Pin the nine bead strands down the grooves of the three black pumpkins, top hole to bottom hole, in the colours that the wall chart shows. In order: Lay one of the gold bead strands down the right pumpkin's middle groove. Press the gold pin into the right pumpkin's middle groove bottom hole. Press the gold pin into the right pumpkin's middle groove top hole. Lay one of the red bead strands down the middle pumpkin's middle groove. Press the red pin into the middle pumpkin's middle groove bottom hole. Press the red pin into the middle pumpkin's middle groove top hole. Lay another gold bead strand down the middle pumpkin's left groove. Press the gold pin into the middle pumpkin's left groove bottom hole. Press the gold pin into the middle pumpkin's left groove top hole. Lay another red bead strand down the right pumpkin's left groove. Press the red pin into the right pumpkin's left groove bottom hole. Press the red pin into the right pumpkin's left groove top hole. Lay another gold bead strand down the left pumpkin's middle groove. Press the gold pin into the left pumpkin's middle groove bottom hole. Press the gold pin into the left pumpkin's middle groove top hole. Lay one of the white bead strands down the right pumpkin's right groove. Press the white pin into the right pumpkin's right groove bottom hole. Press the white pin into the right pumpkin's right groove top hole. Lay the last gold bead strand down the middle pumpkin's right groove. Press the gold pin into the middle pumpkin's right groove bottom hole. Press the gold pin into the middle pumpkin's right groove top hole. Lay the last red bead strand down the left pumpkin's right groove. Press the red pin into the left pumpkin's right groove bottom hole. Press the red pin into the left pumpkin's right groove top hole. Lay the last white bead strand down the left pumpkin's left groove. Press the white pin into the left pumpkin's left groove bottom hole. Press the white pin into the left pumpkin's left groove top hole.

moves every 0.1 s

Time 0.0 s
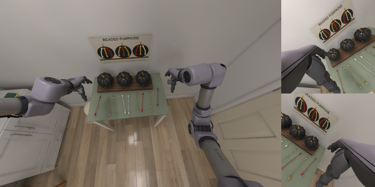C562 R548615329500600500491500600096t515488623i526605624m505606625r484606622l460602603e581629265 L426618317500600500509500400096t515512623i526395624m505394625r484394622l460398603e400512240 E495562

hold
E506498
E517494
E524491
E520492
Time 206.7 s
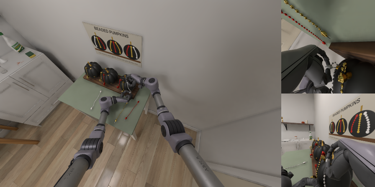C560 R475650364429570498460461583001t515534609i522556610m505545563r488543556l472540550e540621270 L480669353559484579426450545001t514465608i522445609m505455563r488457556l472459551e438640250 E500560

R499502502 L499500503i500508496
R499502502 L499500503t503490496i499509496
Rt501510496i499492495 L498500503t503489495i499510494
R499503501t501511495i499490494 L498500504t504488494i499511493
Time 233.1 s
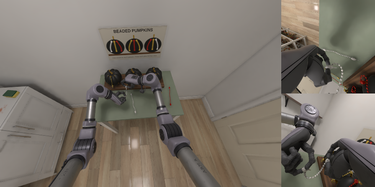C560 R472645353453588504421455542000t514535610i522556611m505545563r488543556l472540550e536626269 L471659339571540558485429568000t513465609i522445610m505455563r488457556l472459551e428640253 E500560

hold
hold
hold
hold
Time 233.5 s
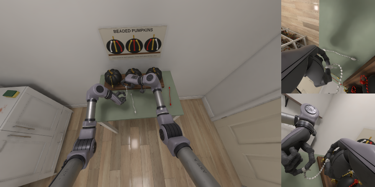C560 R472645353453588504421455542000t514535610i522556611m505545563r488543556l472540550e536626269 L471659339571540558485429568000t513465609i522445610m505455563r488457556l472459551e428640253 E500560

hold
hold
hold
R501503501502500499500 L500500501497498499500
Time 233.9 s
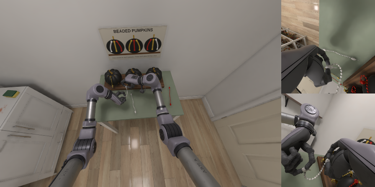C560 R472645353453588504421455542000t514535610i522556611m505545563r488543556l472540550e536626269 L471659339571540558484429569000t513465609i522445610m505455563r488457556l472459551e428640253 E500560

R503508502504500498500 L501501501494495498500
R505512502506499497500 L502501502492493498500
R507516503507499495500 L503502502489491497500
R507518504508500495500 L502502503487489497500
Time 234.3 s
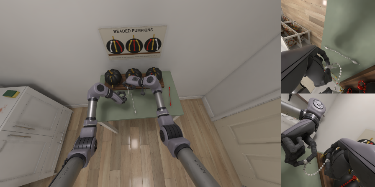C560 R474651355458590513418456537000t514535610i522556611m505545563r488543556l472540550e537627267 L472660340566546560473441576000t513465609i522445610m505455563r488457556l472459551e429639255 E500560

R507518504508499495500 L502502503487489497500
R508518503509499494500 L502502502487489496500
R508518503509500494500 L503502503487489496500
R507518503509500495500 L503501503487489497500
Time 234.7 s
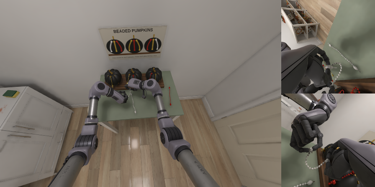C560 R478659356465591524414459530000t514535610i522556611m505545563r488543556l472540550e538630265 L473661342558555560457458580000t513465609i522445610m505455563r488457556l472459551e430638257 E500560

R507517504508499495500 L502501503487489497500
R508517503508499494500 L502502503487489497500
R507517503509499494500 L502502503487489497500
R507517502509499494500 L503502502487489496500
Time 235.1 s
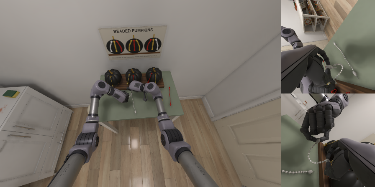C560 R481667358473589536410463523000t514535610i522556611m505545563r488543556l472540550e539632263 L473662343551564557442477578000t513465609i522445610m505455563r488457556l472459551e431636260 E500560

R507517502508500494500 L502502502487489496500
R507517502508500494500 L502501502487489497500
R507517502509499494500 L502501503487489497500
R507516502509499494500 L503501503487489497500
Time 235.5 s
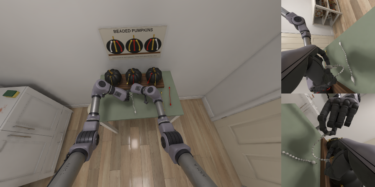C560 R485674360480586547407469518000t514535610i522556611m505545563r488543556l472540550e539634260 L474663344545573551428496569000t513465609i522445610m505455563r488457556l472459551e432634262 E500560

R508517502508500494500 L503502502487489497500
R507516502508500494500 L502502502487489497500
R507516501508500494500 L502501503487489497500
R507515500508500494500 L502501503487489497500
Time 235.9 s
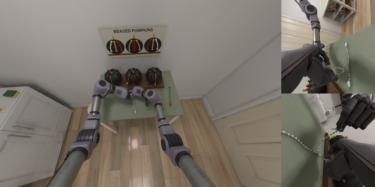C560 R488681361488581557404475515000t514535610i522556611m505545563r488543556l472540550e539636257 L475664345541581543418512556000t513465609i522445610m505455563r488457556l472459551e432633263 E500560

R507515500508499494500 L503502503487489497500
R507515500508499493500 L503502503487489497500
R507514500508500493500 L502502503488490497500
R505511500506500495500 L501501502490492497500
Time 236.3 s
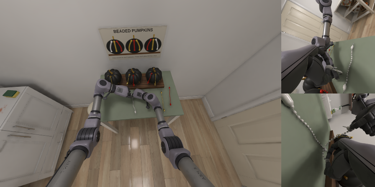C560 R492687361495575566402483511000t514535610i522556611m505545563r488543556l472540550e539639255 L476666345538586532411525539000t513465609i522445610m505455563r488457556l472459551e433632265 E500560

R503508500504500497500 L501501501493494498500
R502507500 L501500501
R500507500
R500506500 L500500500500500500500
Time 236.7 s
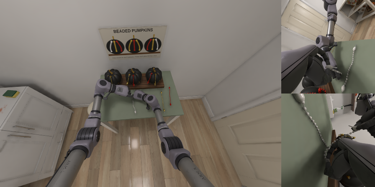C560 R492690361496573568402485511000t514535610i522556611m505545563r488543556l472540550e539639254 L476666345538587530410528534000t513465609i522445610m505455563r488457556l472459551e433631265 E500560

R500505500
R500504500
R500503500
Rt503510495
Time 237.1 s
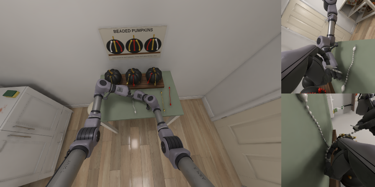C560 R492691361496573568402485511000t514535609i522556610m505545563r488543556l472540550e539638255 L476666346538587530410528534000t513465609i522445610m505455563r488457556l472459551e433631265 E500560

Rt503511494i499490494
Rt503512494i499489494
Rt504514493i499488492
R500500500t504515492i499486491
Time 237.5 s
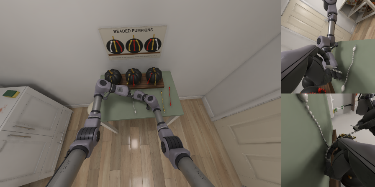C560 R492691361496573568402485511000t513535609i522556610m505545563r488543556l472540550e539638255 L476666346538587530410528534000t513465609i522445610m505455563r488457556l472459551e433631265 E500560

hold
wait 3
Rt503512494i499490494m500500502r500499502l500499502
Rt503503497i500499497m500500506r500498506l501498505
Rt502495500i501507499m500498508r500498506l500499506
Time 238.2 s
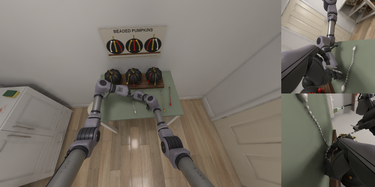C560 R493691361496573568402485511001t514535609i522557609m505544567r488541559l473539554e539638255 L476666346538587530410528534000t513465609i522445610m505455563r488457556l472459551e433631265 E500560

Rt502493501i501509500m500500506r500499506l500498507
Rt501492501i501509501m500500506r500499505
Rt500496499i500504500r500499504
Rt500498499
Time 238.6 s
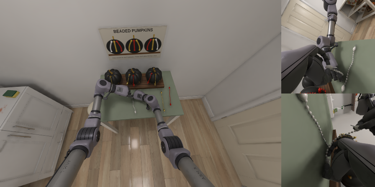C560 R493691361496573568402485511012t516528609i523566610m505544574r489540565l473537559e539638255 L476666346538587530410528534000t513465609i522445610m505455563r488457556l472459551e433631265 E500560

Rt500500499i500499500
R500499500
R500498500501500499500
R500496500
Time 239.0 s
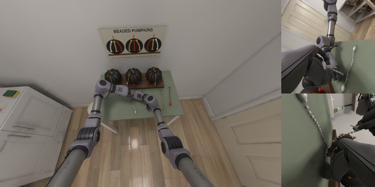C560 R493691361497573568402486511011t516528608i522565610m505544574r489540566l473537559e539639254 L476666346538587530410528534000t513465609i522445610m505455563r488457556l472459551e433631265 E500560

R500493500
R500493500
hold
hold
hold
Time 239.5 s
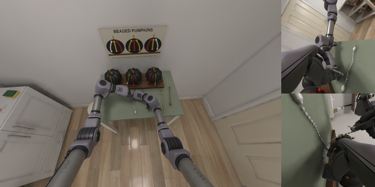C560 R493689361497573568402486511011t516528608i522565610m505544574r489540566l473537559e539639254 L476666346538587530410528534000t513465609i522445610m505455563r488457556l472459551e433631265 E500560

hold
R500500500500504500500
R500500498500509500500
R499499497500512501500
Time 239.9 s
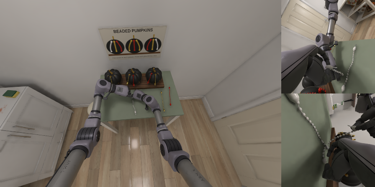C560 R493689361503573568403485519011t516528608i522565610m505544574r489540566l473537559e538640252 L476666345538587530410528534000t513465609i522445610m505455563r488457556l472459551e433631265 E500560

R498499497500513501500
R499501499500510500500
R500504499
R500505500500501500500
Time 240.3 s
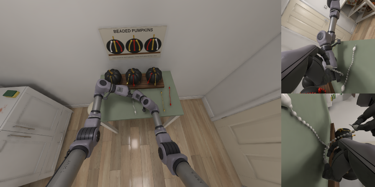C560 R493690360510573567406485530011t516528608i522565610m505544574r489540566l473537559e536642248 L476666346538587530410528534000t513465609i522445610m505455563r488457556l472459551e433631265 E500560

R500506500
R500505500
R500505500
R500505500
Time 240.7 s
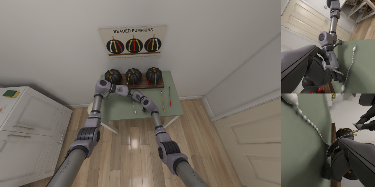C560 R493692360510573568406485530011t515528608i522564609m505544574r489540566l473537559e536641249 L476666346538587530410528534000t513465609i522445610m505455563r488457556l472459551e433631265 E500560

R500505500
R500506499
Rt501500501
hold
Rt501501502
Rt501500502i500502502
Rt501503501i500498501
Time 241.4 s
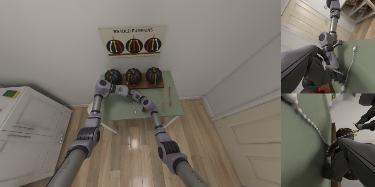C560 R492692360510573568406485531010t514529608i522564608m505544574r489540566l473537559e535641249 L476666346538587530410528534000t513465609i522445610m505455563r488457556l472459551e433631265 E500560

Rt501504500i499496501
hold
Rt501503500
Rt501502500i500496501
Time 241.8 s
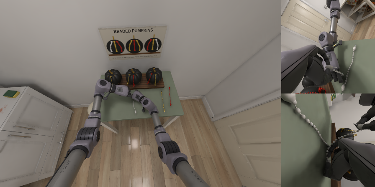C560 R492692361510573568406484530005t515532608i522561608m505544574r489540566l473537559e535641249 L476666346538587530410528534000t513465609i522445610m505455563r488457556l472459551e433631265 E500560

Rt501502500
Rt501503500
Rt500503500i499496501
Rt500503500
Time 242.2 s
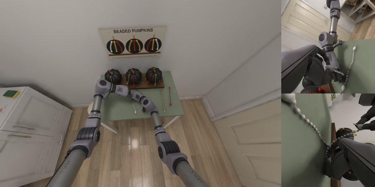C560 R492692361510573568406484530001t516535608i522559609m505544574r489540566l473537559e535641249 L476666346538587530410528534000t513465609i522445610m505455563r488457556l472459551e433631265 E500560

Rt500503500i500496501
Rt501502499i500498499
Rt501507496i499493496m500500497r500501498l500501498
Rt502513493i499488493r500500497l500500497
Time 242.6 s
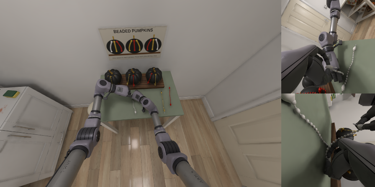C560 R492692361510573568406484530000t515536608i522559609m505544574r489540565l473538559e535641249 L476666346538587530410528534000t513465609i522445610m505455563r488457556l472459551e433631265 E500560

Rt502513493i499486493m500500497
Rm500500497r500500497l500500498
Rm500500497r500500497l500500498
R503503498m500500497l500500498
